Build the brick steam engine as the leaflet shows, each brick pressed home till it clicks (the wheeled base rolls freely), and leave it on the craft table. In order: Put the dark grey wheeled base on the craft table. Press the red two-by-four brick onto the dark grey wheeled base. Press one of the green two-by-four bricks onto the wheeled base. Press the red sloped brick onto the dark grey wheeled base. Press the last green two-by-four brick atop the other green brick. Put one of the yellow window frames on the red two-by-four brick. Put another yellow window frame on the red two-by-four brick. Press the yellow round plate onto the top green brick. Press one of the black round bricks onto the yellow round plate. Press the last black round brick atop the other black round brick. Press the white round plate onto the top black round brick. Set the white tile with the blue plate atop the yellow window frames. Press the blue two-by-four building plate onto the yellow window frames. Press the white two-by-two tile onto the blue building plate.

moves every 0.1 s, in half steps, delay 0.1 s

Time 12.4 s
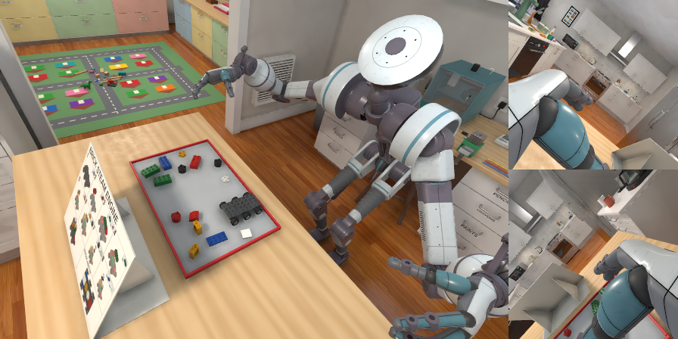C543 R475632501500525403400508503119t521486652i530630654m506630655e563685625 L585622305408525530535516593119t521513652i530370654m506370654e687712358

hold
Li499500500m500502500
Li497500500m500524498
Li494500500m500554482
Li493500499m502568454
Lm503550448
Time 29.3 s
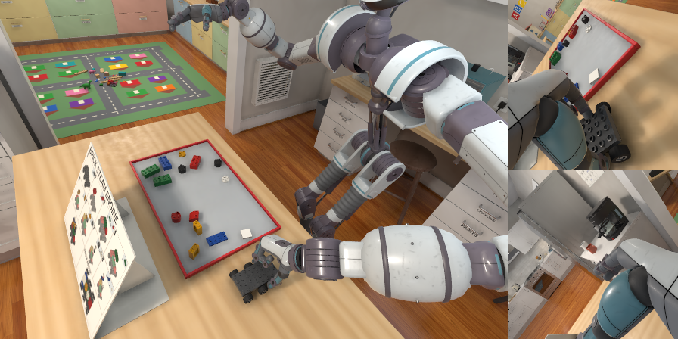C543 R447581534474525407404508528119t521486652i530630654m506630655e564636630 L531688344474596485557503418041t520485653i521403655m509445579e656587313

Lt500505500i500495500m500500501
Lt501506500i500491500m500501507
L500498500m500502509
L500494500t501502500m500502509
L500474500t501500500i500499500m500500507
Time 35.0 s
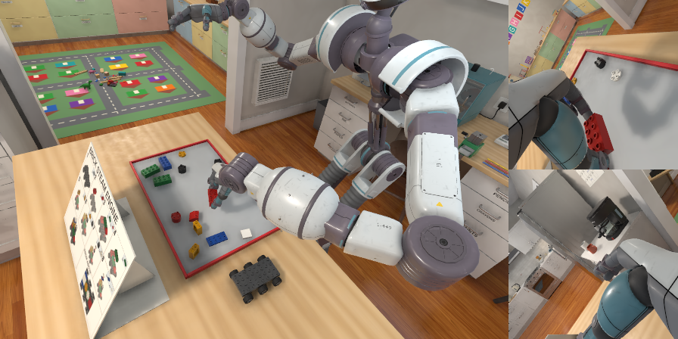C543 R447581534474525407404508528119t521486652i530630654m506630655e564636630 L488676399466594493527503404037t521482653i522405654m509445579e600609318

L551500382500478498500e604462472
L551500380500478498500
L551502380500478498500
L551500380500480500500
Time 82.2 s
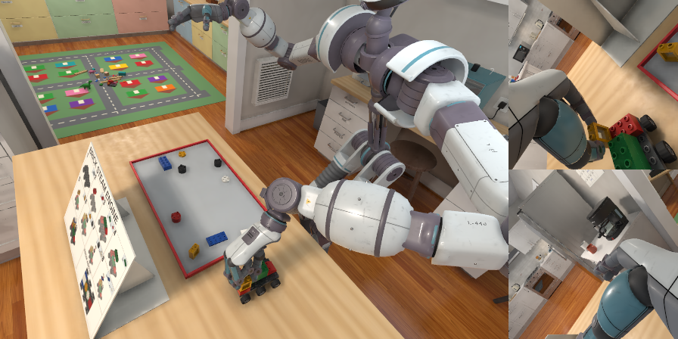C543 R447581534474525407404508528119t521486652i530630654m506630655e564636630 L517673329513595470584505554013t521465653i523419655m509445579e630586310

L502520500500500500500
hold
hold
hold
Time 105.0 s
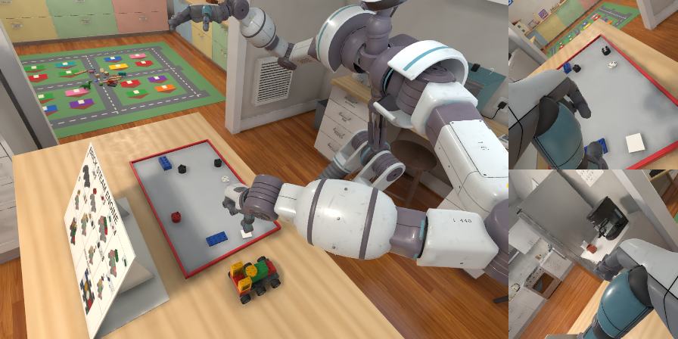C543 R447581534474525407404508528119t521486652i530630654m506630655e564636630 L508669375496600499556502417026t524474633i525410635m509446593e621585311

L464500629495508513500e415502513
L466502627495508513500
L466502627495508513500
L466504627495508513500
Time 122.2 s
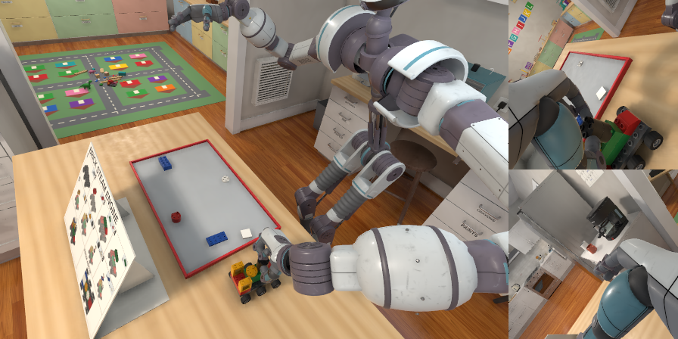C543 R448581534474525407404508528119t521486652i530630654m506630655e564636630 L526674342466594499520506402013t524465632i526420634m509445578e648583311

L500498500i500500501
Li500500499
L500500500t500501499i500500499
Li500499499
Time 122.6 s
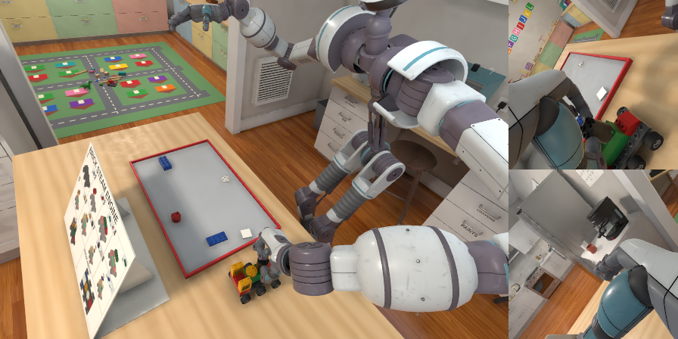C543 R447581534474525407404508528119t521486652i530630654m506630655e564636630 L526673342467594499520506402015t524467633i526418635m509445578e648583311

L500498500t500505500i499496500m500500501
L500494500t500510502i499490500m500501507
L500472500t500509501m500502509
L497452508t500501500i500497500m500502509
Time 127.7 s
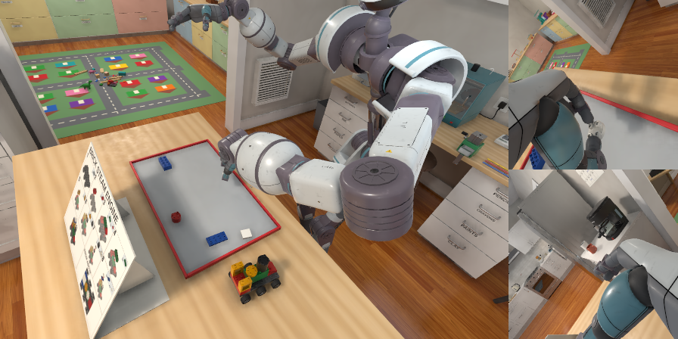C543 R447581534474525407404508528119t521486652i530630654m506630655e564636630 L493678435476597498506500400012t525466634i526421636m509446589e568583328

L538438387502466496500i501507497m500500498e626464440
L541456379502466496500t500492497e633476447
L544474372502464496500e638488455
L542478371502462498500t501491496i502509496m500500499e643494462
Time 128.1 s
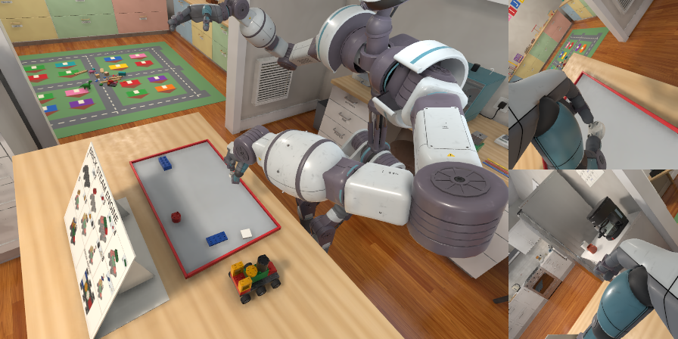C543 R447582534474525407404508528119t521486652i530630654m506630655e564636630 L501664414478598495528501404011t524465634i526421636m509446587e593576317

L546490370502460496500e640506472
L544494370502462496500e635506481
L544500370502462498500t501489496i502510496m500500499
L544502368502464498500
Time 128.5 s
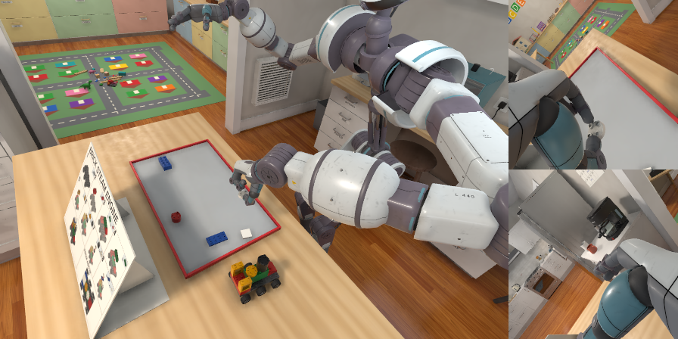C543 R447581534474525407404508528119t521486652i530630654m506630655e564636630 L511661388482598492552502415011t525465634i526421636m509446586e621576310

L544500368502466498500i502511495m500500498
L544500368502468498500t501488495i502512494
L544504370500470498500m500499497
L543508377500474498500t501487494i502513493m500499497
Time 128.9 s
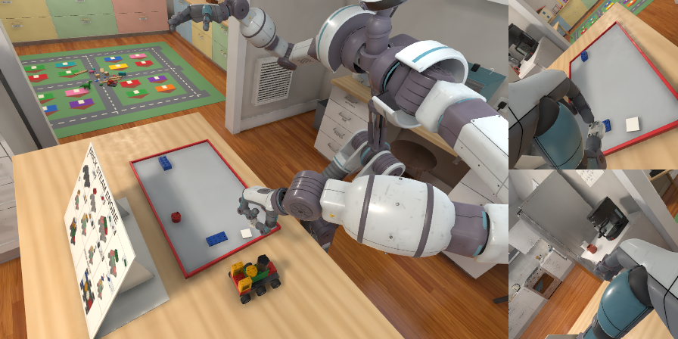C543 R447581534474525407404508528119t521486652i530630654m506630655e564636630 L520661362485598490571504430011t525465634i527421636m509446584e646579311

L532518404500484500500i502514493m500499497
L521528435t501488495i501513494m500500497
L509522469t501489495i501512494
Lt501490496i502510495m500500498
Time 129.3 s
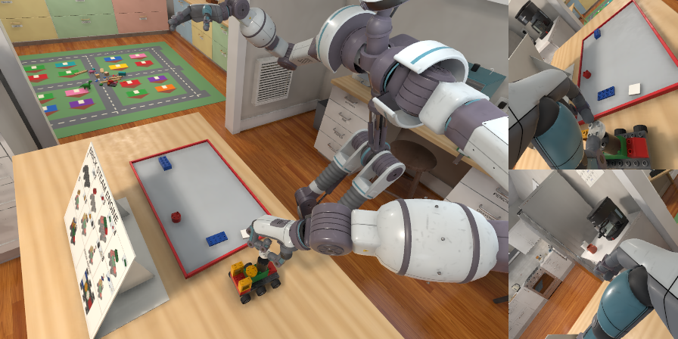C543 R448581534474525407404508528119t521486652i530630654m506630655e564636630 L527664343487598489579504439012t525465634i527421636m509445581e659581313

Li502510495
L500500502
hold
L500500500500504504500
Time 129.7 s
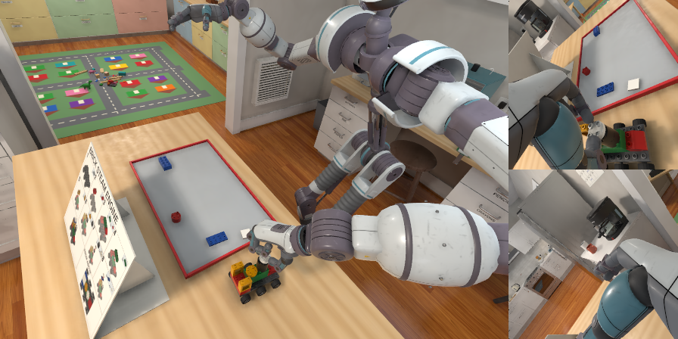C543 R447581534474525407404508528119t521486652i530630654m506630655e564636630 L528666341487598488579504439012t525465634i526421636m509445579e660581313

L498500498503510510500
L498502498503512512500
hold
L498504502
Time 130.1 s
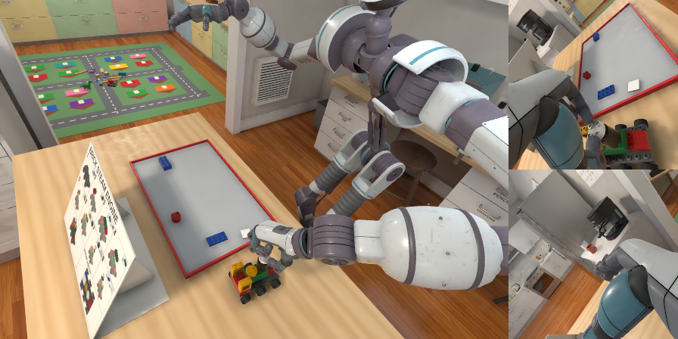C543 R447581534474525407404508528119t521486652i530630654m506630655e564636630 L527666341482598490576507436012t525465634i526421636m509445579e661581314

L498504500
L498506500
L498504500
L498506500
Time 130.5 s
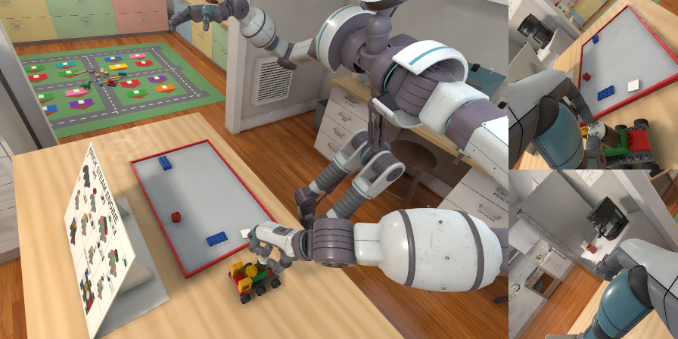C543 R447581534474525407404508528119t521486652i530630654m506630655e564636630 L527667341480598491575509435012t525465634i526421636m509445579e660581313

hold
L500506500
L500508500t501489495i502511494
L500512500
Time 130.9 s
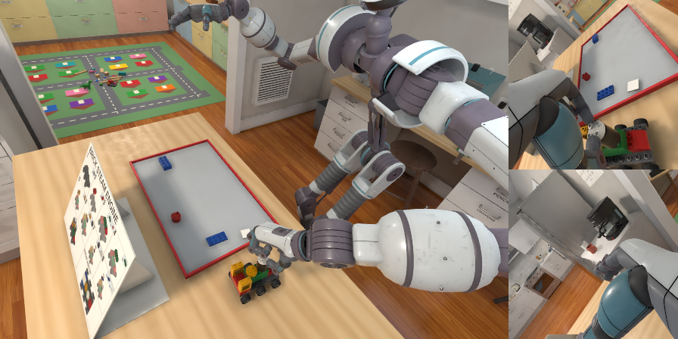C543 R447581534474525407404508528119t521486652i530630654m506630655e564636630 L526667341480598491575509434012t525465634i526421636m509445579e660581313

L500516498t501486495i503513494
L500520498t501484494i503515494
L500522500t501482493i503517492
L502520500t502480492i503519491
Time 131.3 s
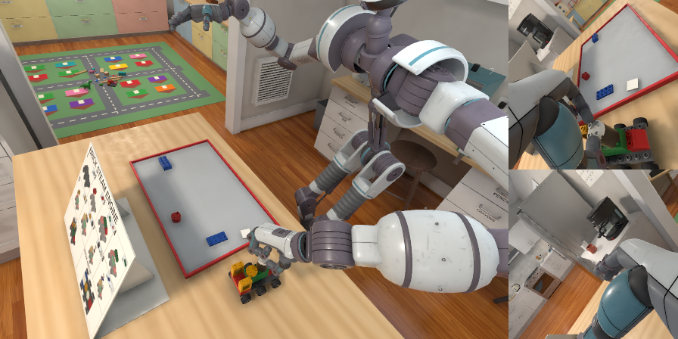C543 R447581534474525407404508528119t521486652i530630654m506630655e564636630 L526669341480598491575509435012t524465634i527421635m509445579e659581313

L502520500t503478491i504521490
hold
hold
hold
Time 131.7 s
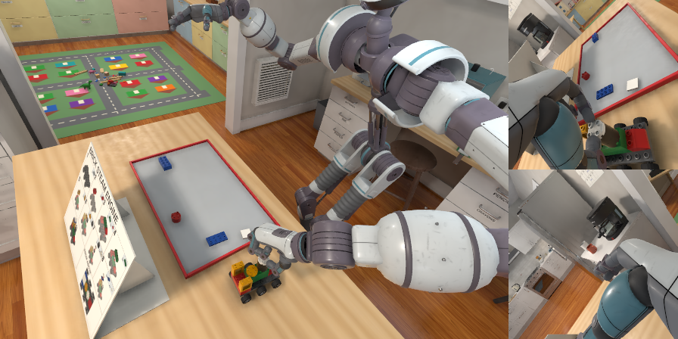C543 R448581534474525407404508528119t521486652i530630654m506630655e564636630 L527669341480598491575509435012t525465633i530421636m509445579e659581313

L500510500t501483493i499518491
L500500500t500494498i499506498
L500498500t500501500i501500500
Li501499500
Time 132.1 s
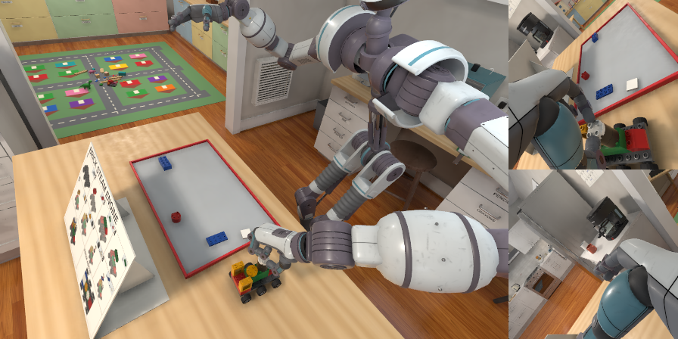C543 R447582534474525407404508528119t521486652i530630654m506630655e564636630 L527669341481598491575509435012t524465633i529421636m509445579e659581313

L500498500t501502500i501498500
L500498500
Lt500504500i500496500m500500501
L500496502t500506500i498492500m500501506
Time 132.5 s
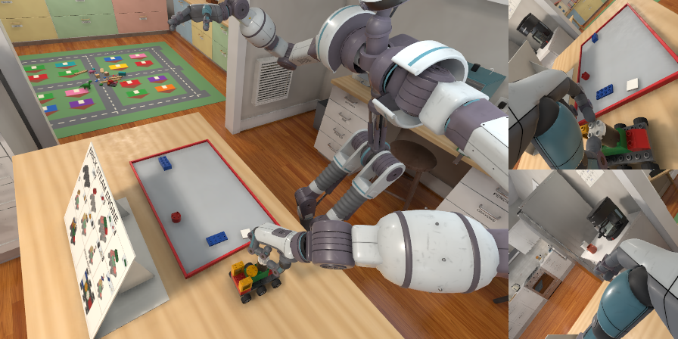C543 R447581534474525407404508528119t521486652i530630654m506630655e564636630 L527668341480598491575509435014t525467633i530420636m509445579e660581313

L497478510500498500500t499508500i496490499m500500507
L494462521500494500500t499500500i497498499m500500507
L490466541498484498500t499501500i497499499m500500507
L488484558498474498500t500499500m499500506
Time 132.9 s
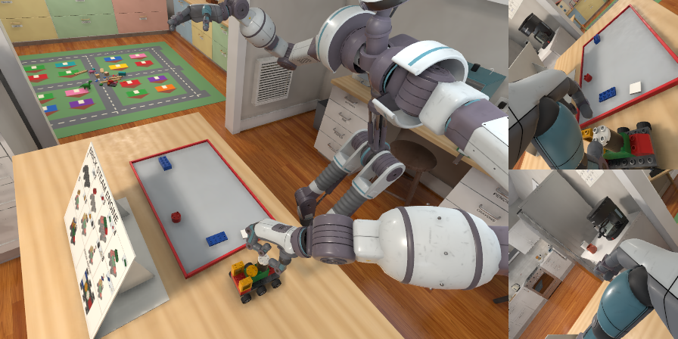C543 R447581534474525407404508528119t521486652i530630654m506630655e564636630 L526664342480598490576509436026t524474633i527411635m509445586e660581313

L483492568498468498500m499501505
L483496568498466498500m500500503
L485500566498464498500e455494489
L485504562498460498500
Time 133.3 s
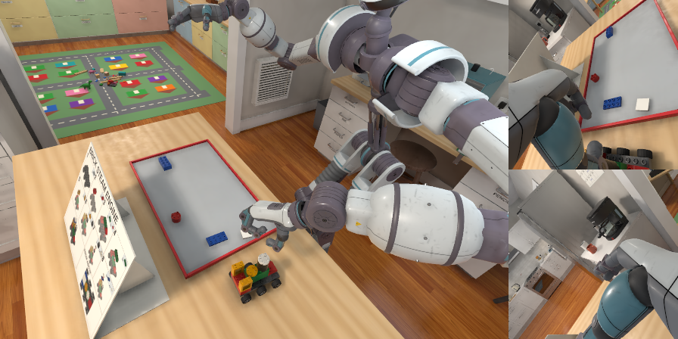C543 R447581534474525407404508528119t521486652i530630654m506630655e564636630 L524662353484598486586507450024t524473633i525412635m508446592e656581312

L482504558498458498500
L483516560498456498500e417514491
L481534563498448496500e392528492
L483554566498440496500e363540499
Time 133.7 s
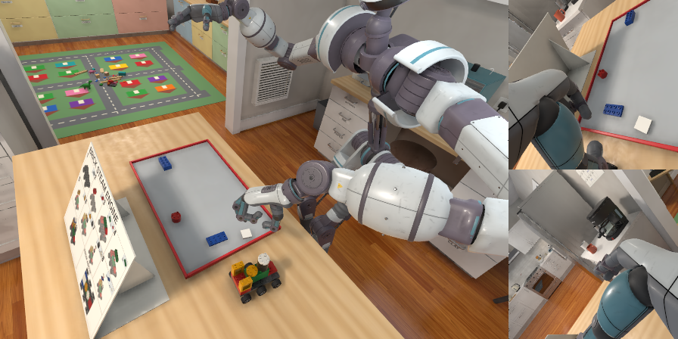C543 R447581534474525407404508528119t521486652i530630654m506630655e564635630 L520663366491598480598504479024t524473633i525412635m509445593e643581310

L482578556498434496500e342548509
L483602546497432494500e339564522
L489606527497444494500e370566526
L496588515498462496500e416554523
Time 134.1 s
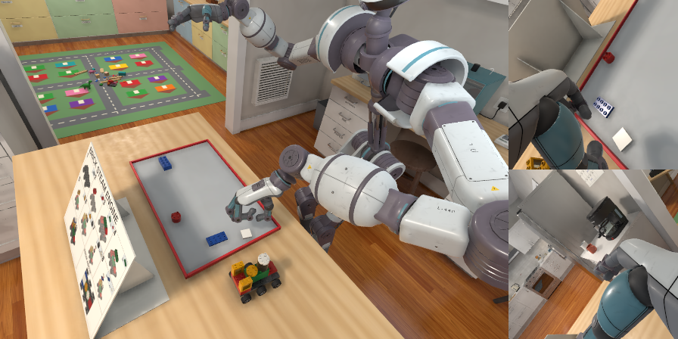C543 R447582534474525407404508528119t521486652i530630654m506630655e564636630 L517677377504598478598501522024t524473633i525412635m509445593e614590312

L502558502498480498500e459532515
L502524500
hold
hold
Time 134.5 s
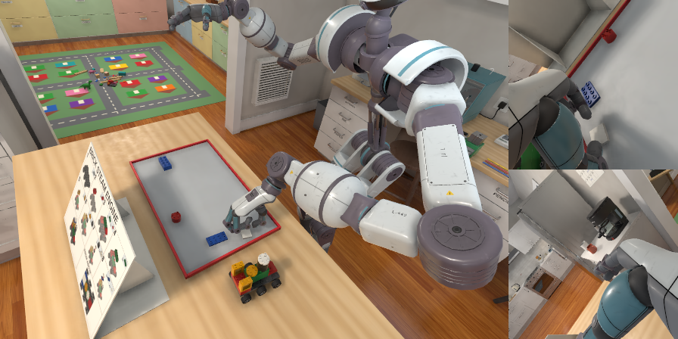C543 R447581534474525407404508528119t521486652i530630654m506630655e564635630 L517689379509597478592500539024t524473633i525412635m509445593e603597315

hold
L498512500
L498522502
L500528502
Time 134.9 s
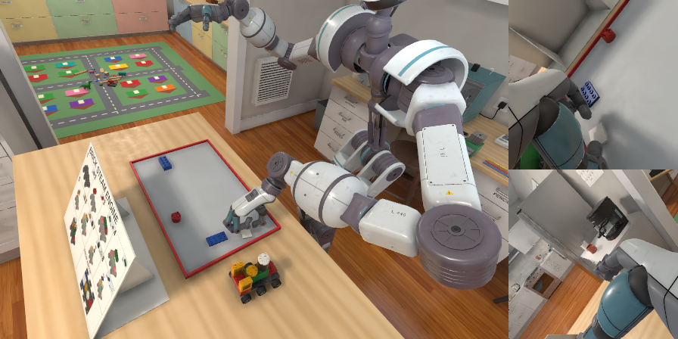C543 R447581534474525407404508528119t521486652i530630654m506630655e564635630 L517690379509597478592500539024t524473633i525412635m509445593e603598315

L500524500
L500516500
hold
hold
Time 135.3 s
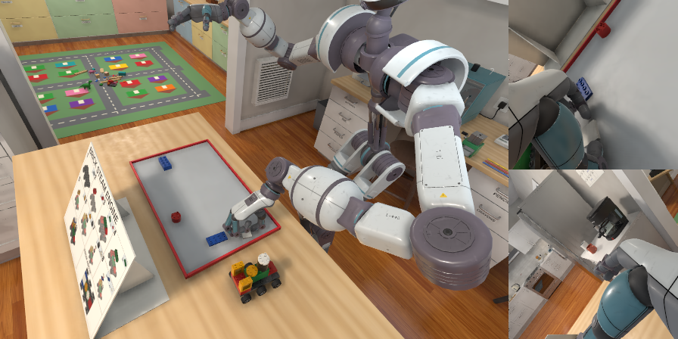C543 R447581534474525407404508528119t521486652i530630654m506630655e564635630 L516695379509597478592500539024t524473633i525412635m509445593e602600316

Lt500498500i500501501
Lt500495500i500504501
hold
L500504500502500498500t500496500i501505500
Li501505500
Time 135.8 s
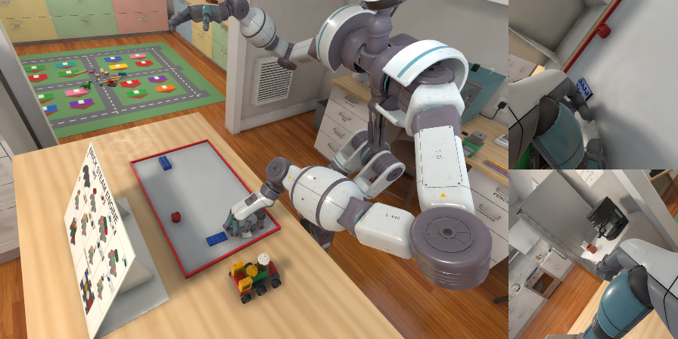C543 R447581534474525407404508528119t521486652i530630654m506630655e564636630 L516695379509597478592501539019t524469633i525414635m509445593e602600316

Li501505500
Lt499498500i500504501
Lt499497500i500504501
Lt500502500i500504501
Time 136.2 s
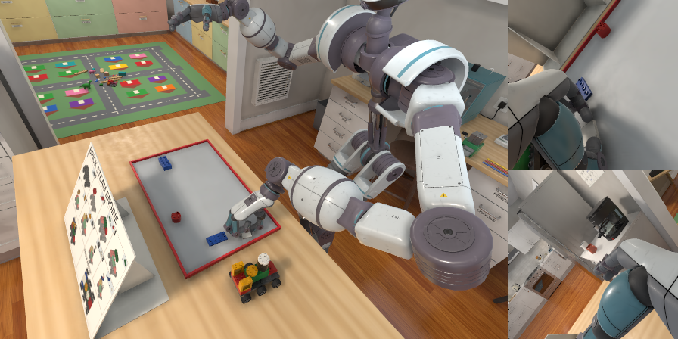C543 R447581534474525407404508528119t521486652i530630654m506630655e564636630 L516695379509597479592500539014t524467633i526419635m509445593e602600316

L502504500t501498499i501503499
Lm500500498
Lt500495499i500503499m500500497
hold
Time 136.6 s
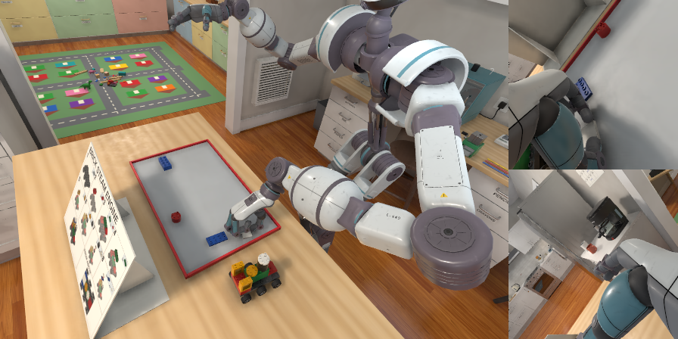C543 R447581534474525407404508528119t521486652i530630654m506630655e564636630 L516695379510597479592500539013t524466633i526420635m509445592e602600316

Li500504499m500500498
L500502498i501505498m500500498
L498482498t501495498
L489460495500498500500
L458450487502490502500t501493498i501507498m500500498e482476500
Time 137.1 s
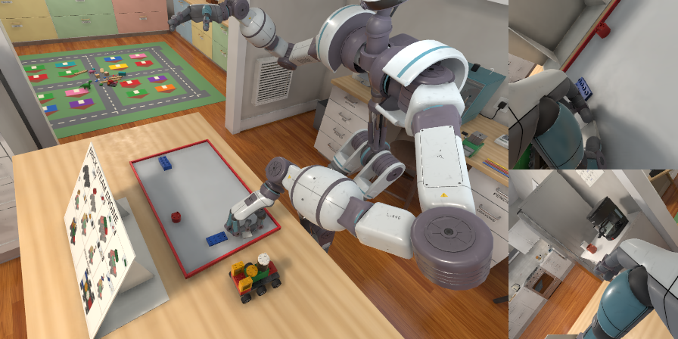C543 R447581534474525407404508528119t521486652i530630654m506630655e564636630 L516694379510597479592499539013t524466634i526420635m509445589e602600316

L425458480506482503500t500493497i501507497m500500497e460480506
L401478475508478503500t500492497i501508497m500500496e445492514
L399498475506478503500m500500496e444504518
L423518478504484504500t501491496i502509496m500500496e454510519
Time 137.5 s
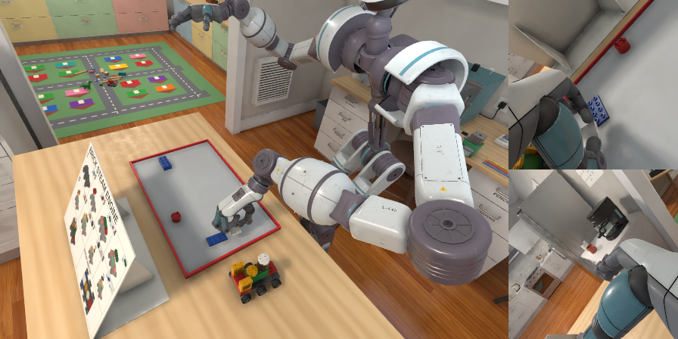C543 R448581534474525407404508528119t521486652i530630654m506630655e564636630 L504686376510598483588499548013t524466634i526420635m509445586e596596317

L456528487502492504500t501490496
L485522494i502510496
Lt501489496
L500500502t501490496
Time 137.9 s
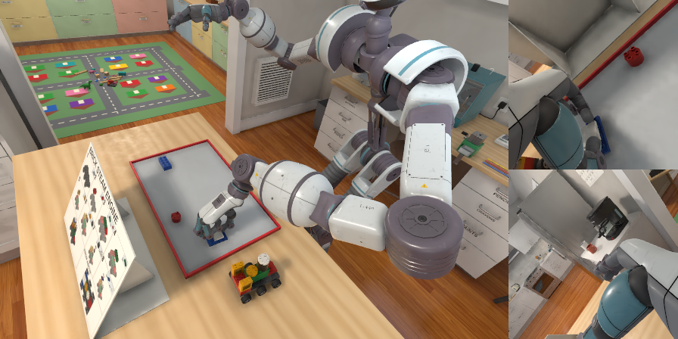C543 R447581534474525407404508528119t521486652i530630654m506630655e564636630 L493690373510599486584499555013t524466634i527420636m509445582e589598319

L500502502500500500500m500499498
hold
Lm500499498
L500502498
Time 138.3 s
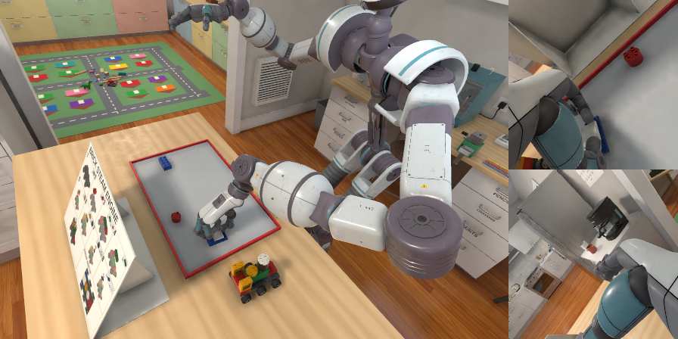C543 R447581534474525407404508528119t521486652i530630654m506630655e564636630 L493690373509599486584500555013t524466634i527420636m509445581e589599320

L500504498504500502500
L500508498
L500508498
L500506498
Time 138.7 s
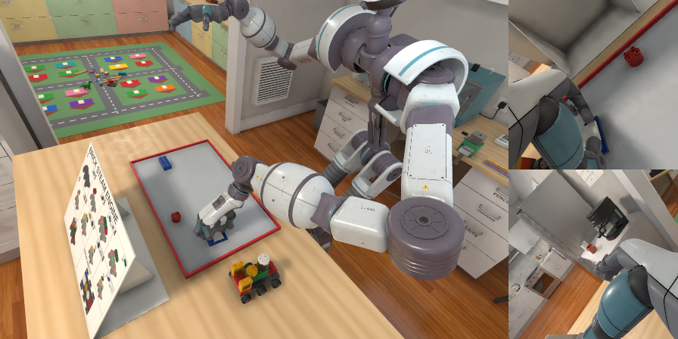C543 R447581534474525407404508528119t521486652i530630654m506630655e564636630 L493691372509599488584499555014t524466634i527420636m509444579e590599319

L500504498
L500506498
L500506498
L500506500
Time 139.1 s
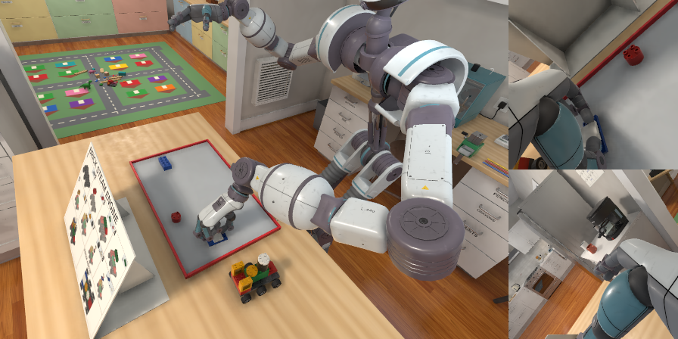C543 R447581534474525407404508528119t521486652i530630654m506630655e564636630 L493692372509599488584499555014t524466634i527420636m509444579e590599319

L500508500t501489496i501511495m500500499
L500512500t502487495i502513494
L500516500t502484494i502515493
L500520498t503482493i503517492
